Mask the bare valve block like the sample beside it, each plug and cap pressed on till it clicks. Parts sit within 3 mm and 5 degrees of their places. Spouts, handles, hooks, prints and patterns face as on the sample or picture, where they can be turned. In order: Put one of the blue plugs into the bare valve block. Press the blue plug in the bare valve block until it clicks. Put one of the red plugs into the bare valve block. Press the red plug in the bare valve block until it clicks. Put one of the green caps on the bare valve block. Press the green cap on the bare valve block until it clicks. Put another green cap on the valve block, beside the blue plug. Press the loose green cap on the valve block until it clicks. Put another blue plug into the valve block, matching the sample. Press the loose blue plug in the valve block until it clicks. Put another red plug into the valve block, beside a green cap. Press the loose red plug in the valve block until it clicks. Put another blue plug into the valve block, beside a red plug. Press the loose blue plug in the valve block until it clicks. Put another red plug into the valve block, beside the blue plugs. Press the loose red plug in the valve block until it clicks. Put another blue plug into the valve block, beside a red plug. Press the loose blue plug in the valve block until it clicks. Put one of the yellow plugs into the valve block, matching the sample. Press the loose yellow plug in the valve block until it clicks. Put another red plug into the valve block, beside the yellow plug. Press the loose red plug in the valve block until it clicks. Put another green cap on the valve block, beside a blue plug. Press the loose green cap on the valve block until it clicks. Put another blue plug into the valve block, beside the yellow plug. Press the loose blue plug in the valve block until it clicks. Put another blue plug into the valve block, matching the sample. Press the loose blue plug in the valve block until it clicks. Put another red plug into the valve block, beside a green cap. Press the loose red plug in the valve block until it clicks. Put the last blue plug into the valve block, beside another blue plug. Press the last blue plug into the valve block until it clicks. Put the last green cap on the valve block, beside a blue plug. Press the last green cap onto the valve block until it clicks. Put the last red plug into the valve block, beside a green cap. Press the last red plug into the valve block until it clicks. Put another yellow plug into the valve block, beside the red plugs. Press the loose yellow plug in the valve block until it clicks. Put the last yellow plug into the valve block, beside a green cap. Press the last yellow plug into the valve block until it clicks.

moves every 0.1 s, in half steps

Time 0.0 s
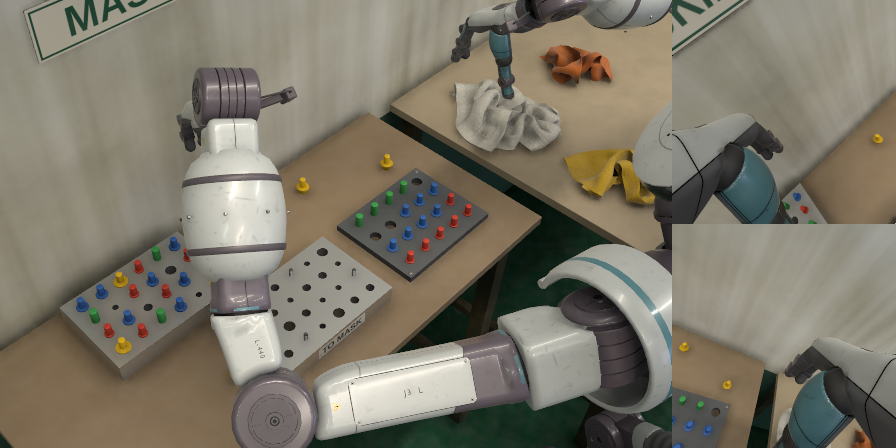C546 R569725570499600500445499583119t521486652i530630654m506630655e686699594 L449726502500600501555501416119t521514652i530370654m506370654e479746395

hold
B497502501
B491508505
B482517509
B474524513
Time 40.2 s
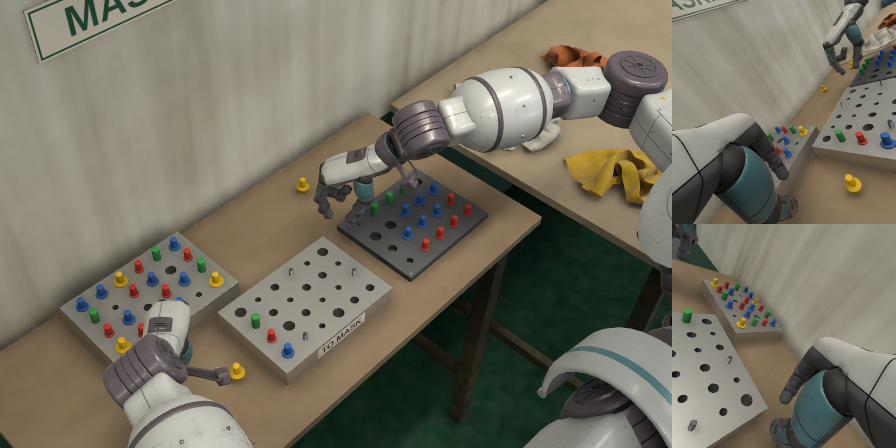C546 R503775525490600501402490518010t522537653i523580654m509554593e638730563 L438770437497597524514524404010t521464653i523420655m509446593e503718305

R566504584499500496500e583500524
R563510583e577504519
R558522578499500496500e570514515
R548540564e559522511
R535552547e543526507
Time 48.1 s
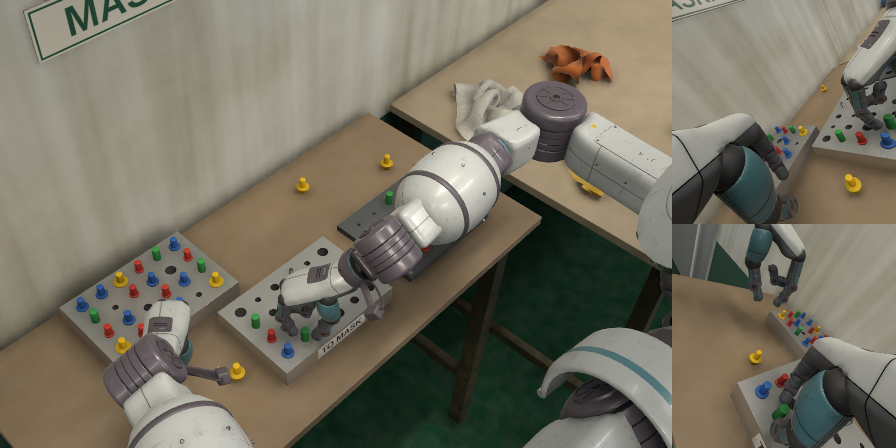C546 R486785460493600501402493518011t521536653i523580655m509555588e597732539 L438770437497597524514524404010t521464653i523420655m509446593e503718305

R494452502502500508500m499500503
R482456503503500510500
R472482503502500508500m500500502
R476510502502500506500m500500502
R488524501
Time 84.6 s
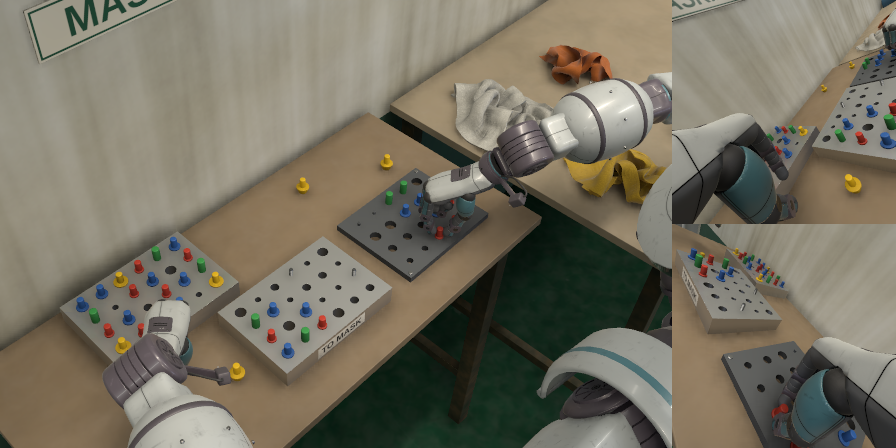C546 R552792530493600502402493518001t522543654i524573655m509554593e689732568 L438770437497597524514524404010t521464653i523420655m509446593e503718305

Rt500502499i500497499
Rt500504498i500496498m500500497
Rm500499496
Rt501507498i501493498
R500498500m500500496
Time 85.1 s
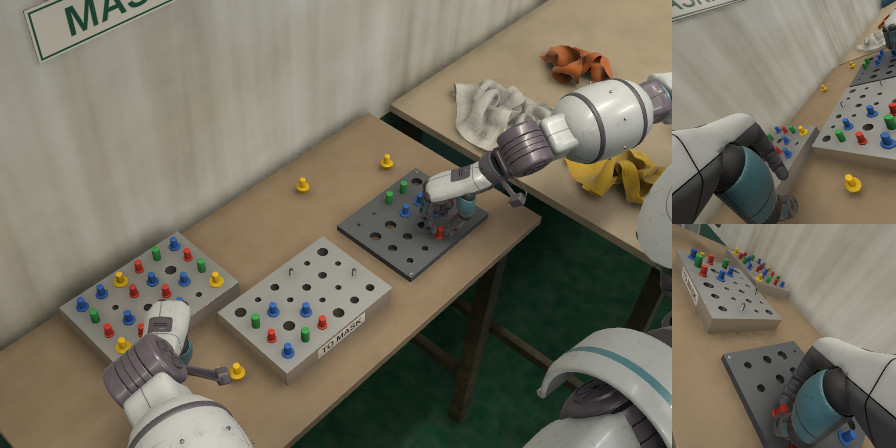C546 R552792530493600501402493518000t521543653i524572655m509554589e689732568 L438770437497597524514524404010t521464653i523420655m509446593e503718305

R500494500m500500496
R500490500
R500482500t500506499m500500497
R500472500
R500462500e502476499
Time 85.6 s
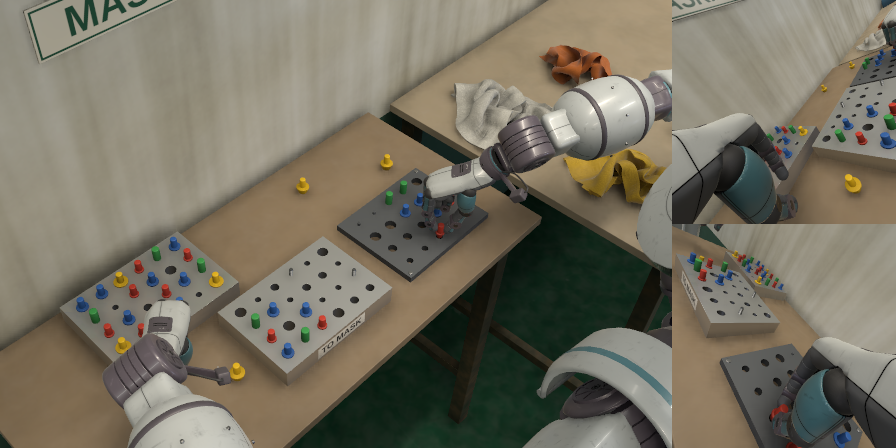C546 R552789530493600502402493518000t521543653i524572655m509554584e689731568 L438770437497597524514524404010t521464653i523420655m509446593e503718305

R498452499e498468499
R482442488e482464501
R463436477
R438452461
R419468451e399474500
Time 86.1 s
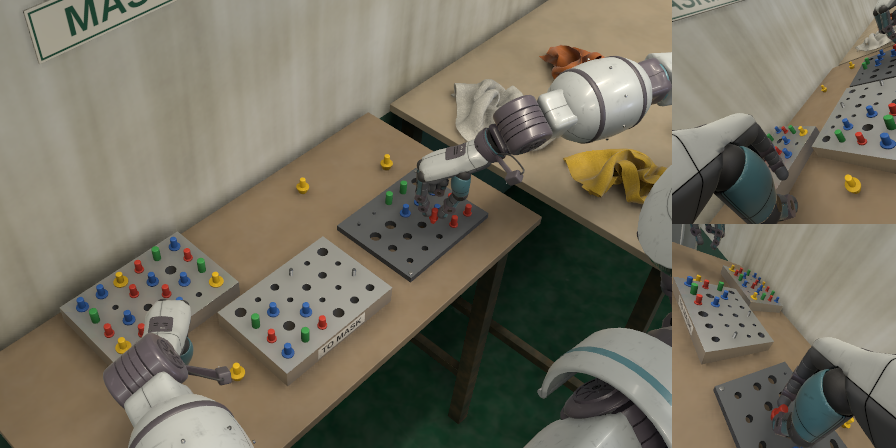C546 R545775526493600501402493518000t521543653i524572655m509554584e680723568 L438770437496597524514524404010t521464653i523420655m509446593e503718305

R410488443e385482495
R410494441e383488489
R410498441e389492486
R410500441e389492480
R410500441e392494475
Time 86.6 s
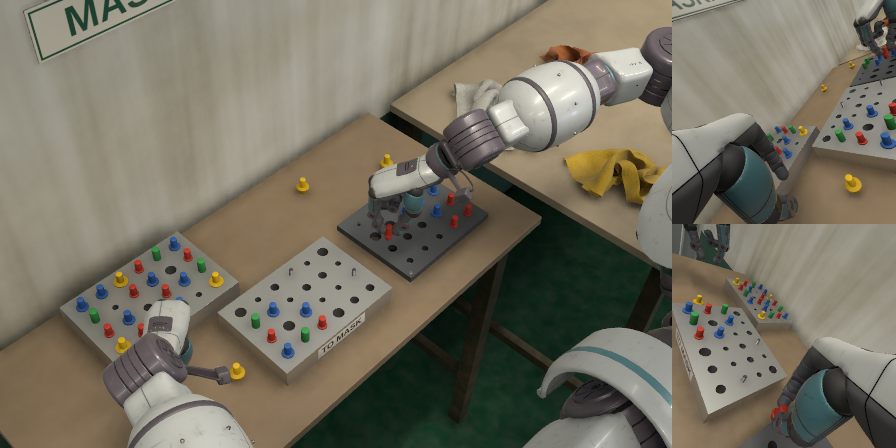C546 R522773511494600501402494518000t521543653i524572655m509554584e651719565 L438770437496597524514524404010t521464653i523420655m509446593e503718305

R409502439e393498470
R410500441e396498466
R410502441e399502463
R410498441e402502458
R410498441e405500453
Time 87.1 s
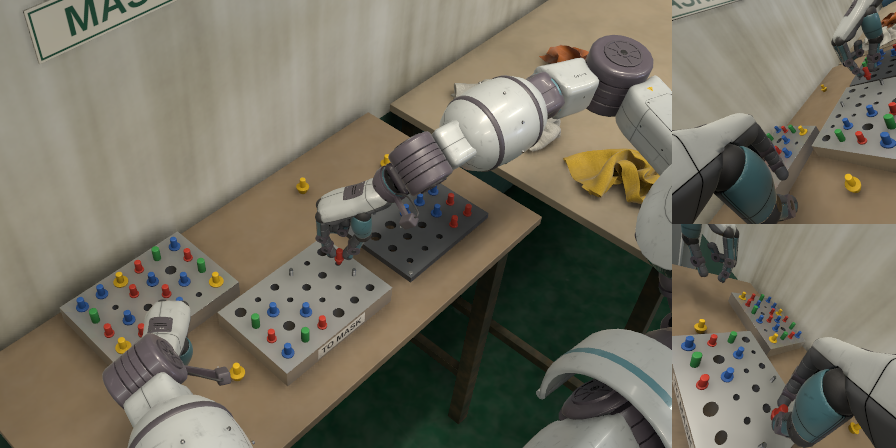C546 R499773496494600501402494518000t521543653i524572655m509554584e624719556 L438770437497597524514524404010t521464653i523420655m509446593e503719305

R412500443e412496451
R419506445
R432518456
R451530470
R473534484
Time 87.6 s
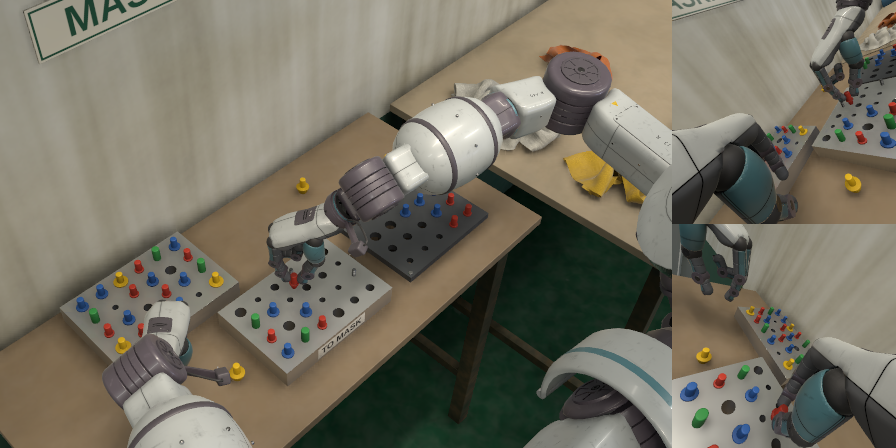C546 R480776483494600501402494518000t521543653i524572655m509554584e604721544 L438770436497597524514524404010t521464653i523420655m509446593e503718305

R493528496e490514494
R502516499e503506503
Re505502505
R500502500
hold
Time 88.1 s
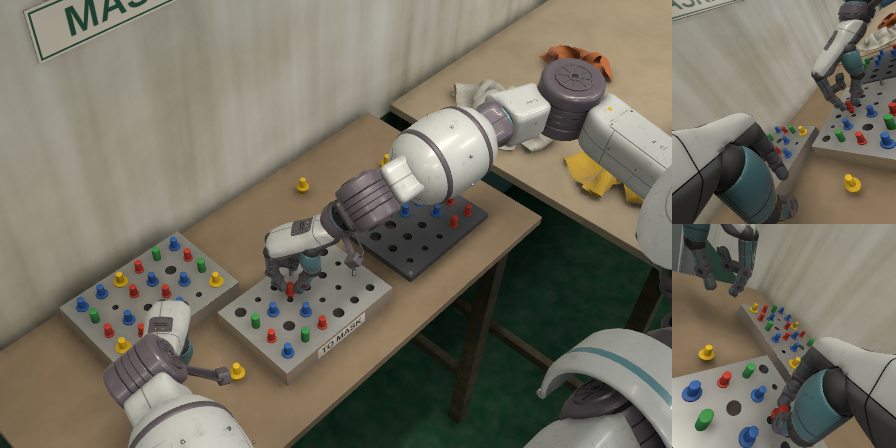C546 R479780482493600501402493518000t521543653i524572655m509554584e603723544 L438770437497597524514524404010t521464653i523420655m509446593e503718305

hold
hold
R502506499
R502512499
R502516499
R500514500
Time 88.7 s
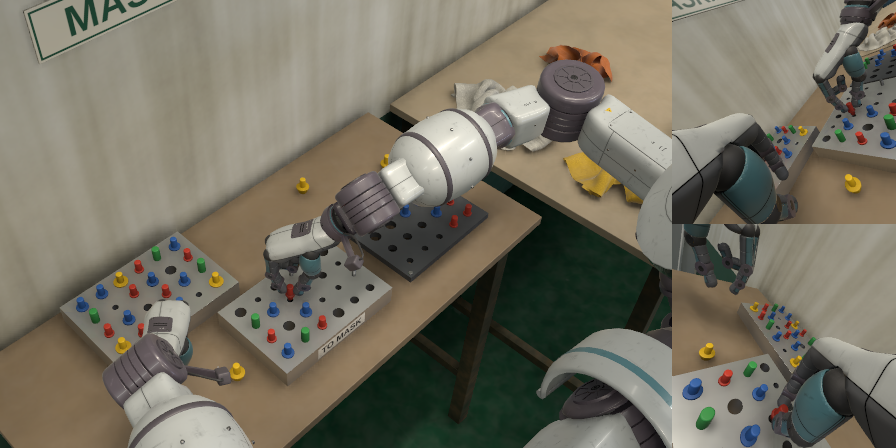C546 R479782482493600501402493518000t521543653i524572655m509554584e603724544 L438770437497597524514524404010t521464653i523420655m509446593e503718305

R500516500t502506499i501494499m500501499
R500514500
R500510500
hold
hold
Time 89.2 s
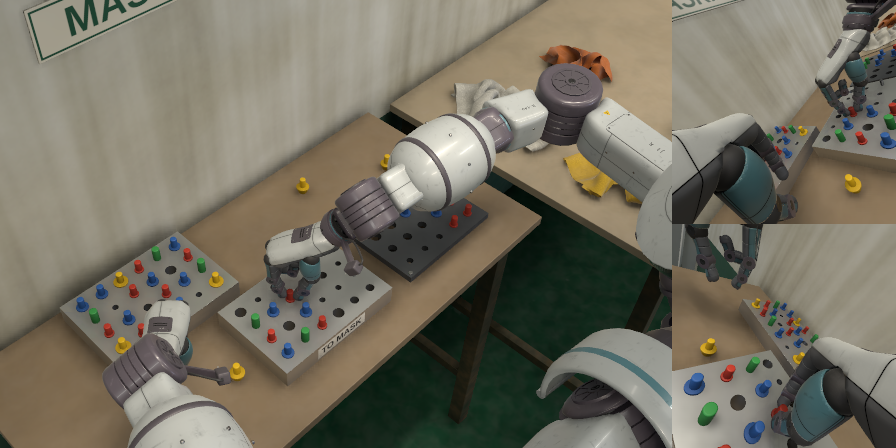C546 R479785482493600501402493518000t522543654i524572656m509555583e603726544 L438770437497597524514524404010t521464653i523420655m509446593e503718305

hold
Rt500503499i500497499
Rt499500500i500499500
Rt500499500i500501500
hold
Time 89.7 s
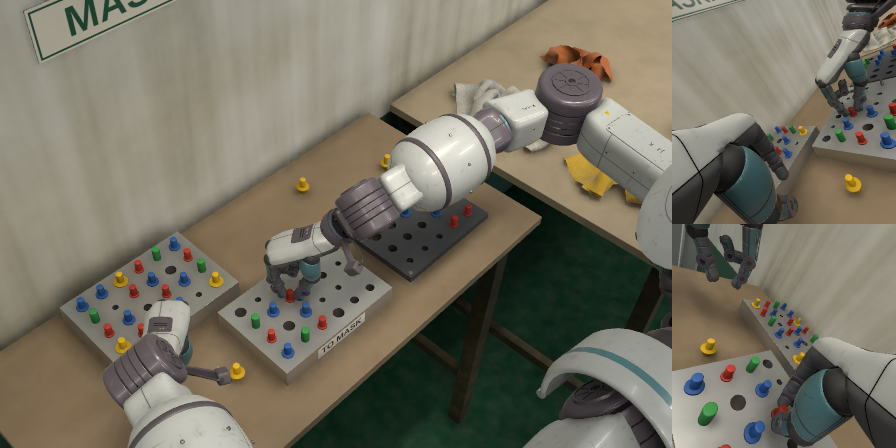C546 R479785482493600501402493518001t522542654i524573656m509555583e603726544 L438770437497597524514524404010t521464653i523420655m509446593e503718305

Rt500499500i500501500
Rt501499500i500501500
Rt500495500i499506500m500500501
Rt500493499i499508499m500499504
Rt499495499i499506499m500499506
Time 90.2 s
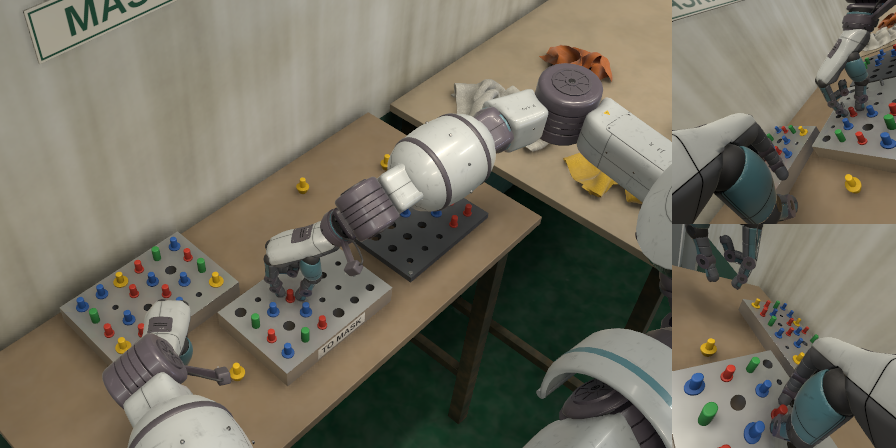C546 R479785482493600501402493518008t522538654i523578656m509555584e603726544 L438770437497597524514524404010t521464653i523420655m509446593e503718305

Rm500500506
Rm500500506
Rt500501500i500499500m500500503
R500488500501500502500i500499500m500500502
R498464501500500506500m500500501e507480502
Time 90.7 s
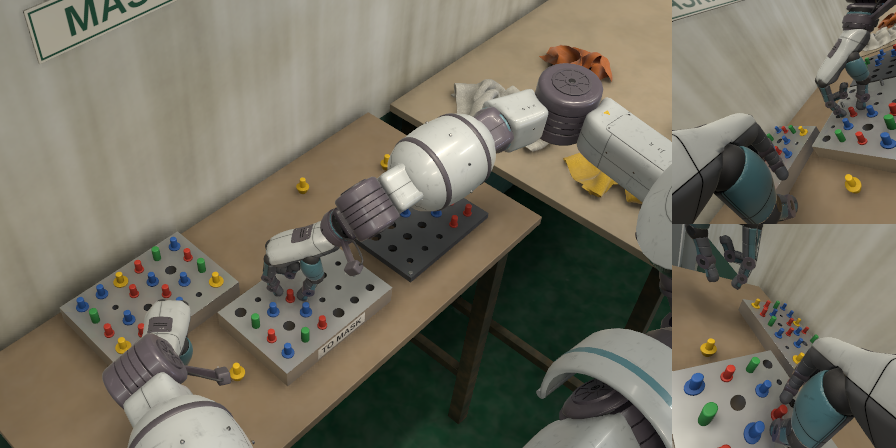C546 R479784482493600501402493518011t522536653i523580655m509554592e603726544 L438770437497597524514524404010t521464653i523420655m509446593e503718305

R488458503500500508500
R474472503503500510500
R471500501502500508500
R482518501
R496528501
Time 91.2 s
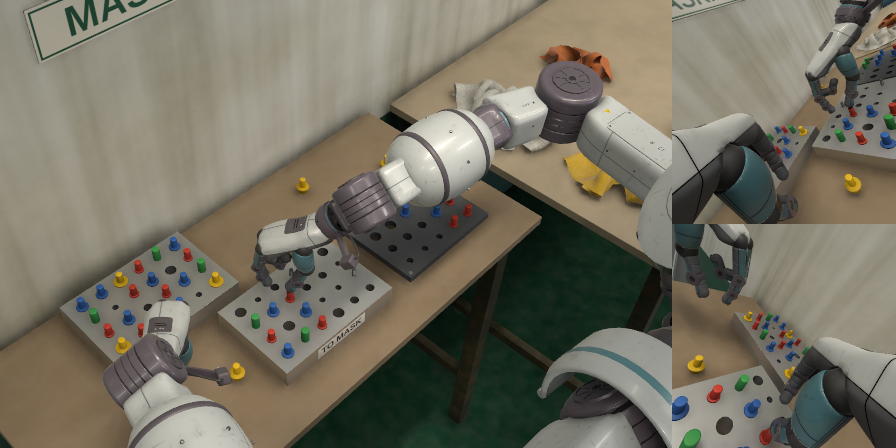C546 R474779483486599502403486518010t522537653i523580655m509554592e602724543 L438770437497597524514524404010t521464653i523420655m509446593e503718305

R504534501
R502538501
Rt500496502
R495522503t500494502e498502499
R491498504t500492503e497486497
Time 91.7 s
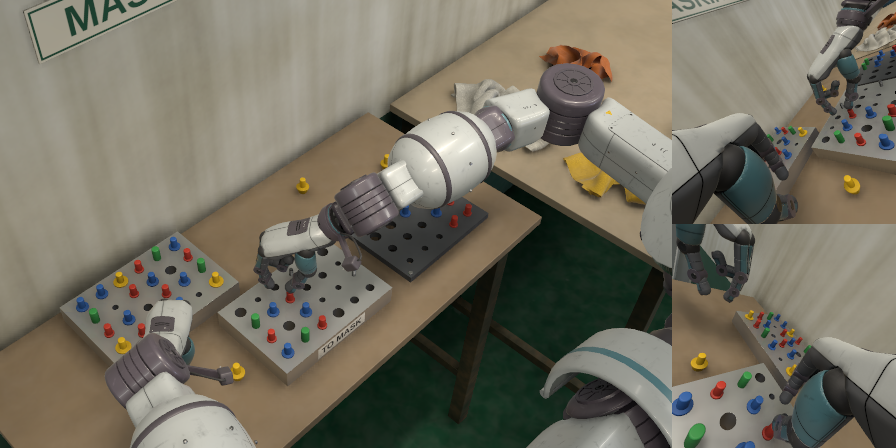C546 R475780483487599502402487518005t521541652i523580655m509554592e603725544 L438770436496597524514524404010t521464653i523420655m509446593e503718305

R490488503t500491503
R494488502
Rt500499500
Rt500503499
hold
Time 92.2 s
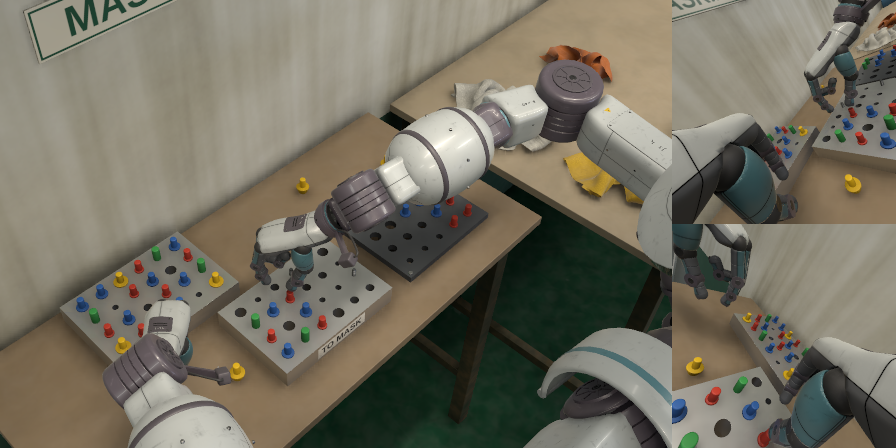C546 R474778483486599502403486518013t521534654i523580655m509554592e602723543 L438770437496597524514524404010t521464653i523420655m509446593e503718305

R506496507
R517486518
R537482540499500498500
R560490561e566494545
R574498576e582492551
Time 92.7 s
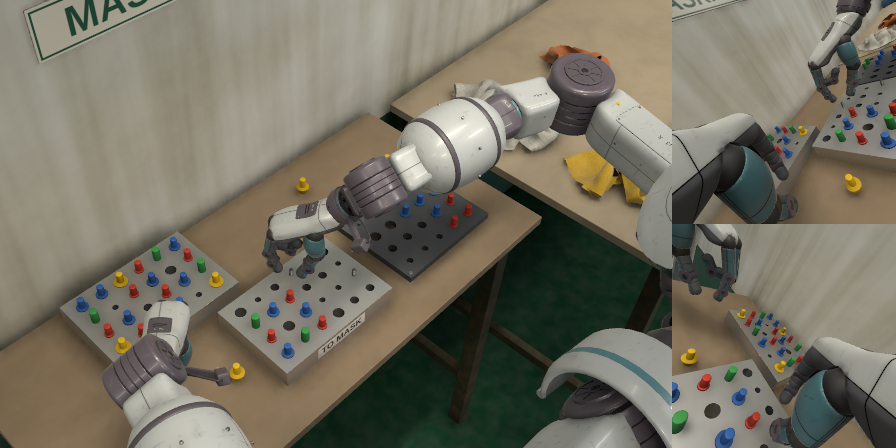C546 R481776490487599503402487518011t521536654i523580655m509554592e610722549 L438770436497597524514524404010t521464653i523420655m509446593e503718305

R577502581499500496500e588498551
R575498579e591496546
R576502577499500496500e590504542
R574496578499500496500e593496538
R577504579e594504535
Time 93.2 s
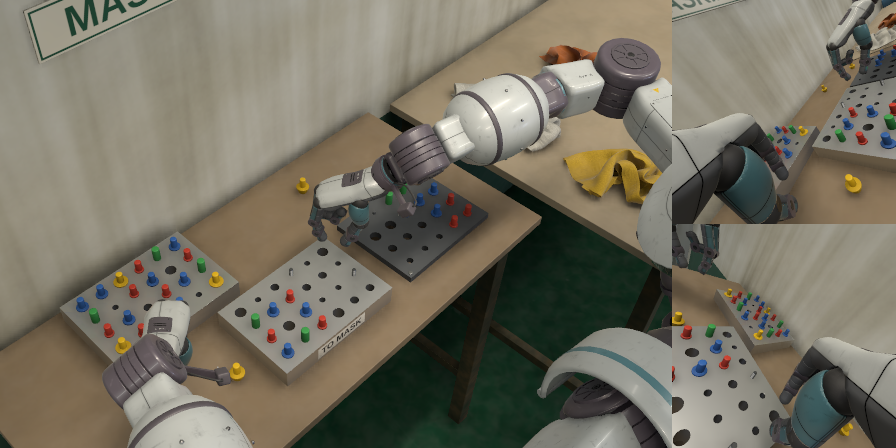C546 R501776510489599502402489518011t521536654i523580655m509554592e634722561 L438770437497597524514524404010t521464653i523420655m509446593e503718305

R575498580499500496500e593498529
R577502579e596504526
R574498578499500496500e597500522
R574500578e593502517
R576508575499500496500e588506512
